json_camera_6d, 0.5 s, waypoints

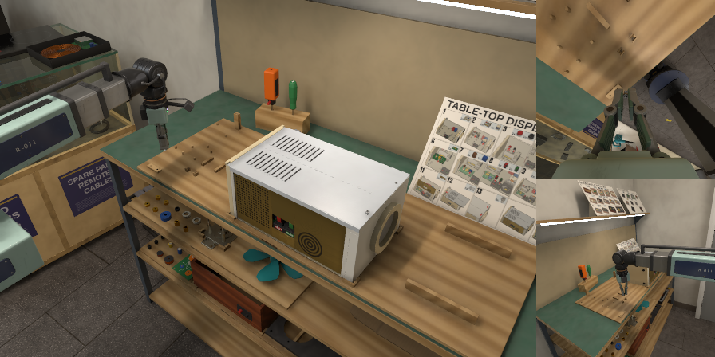R -316 -107 1324, 3 80 60, 13 59 -80, 8. Base. Camera 829, -2 -80 -60
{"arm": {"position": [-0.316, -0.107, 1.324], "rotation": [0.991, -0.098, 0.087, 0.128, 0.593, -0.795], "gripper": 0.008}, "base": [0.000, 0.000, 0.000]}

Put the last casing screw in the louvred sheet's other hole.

{"arm": {"position": [-0.213, -0.158, 1.222], "rotation": [0.975, -0.153, 0.163, 0.223, 0.585, -0.780], "gripper": 0.000}, "base": [0.000, 0.000, 0.000]}
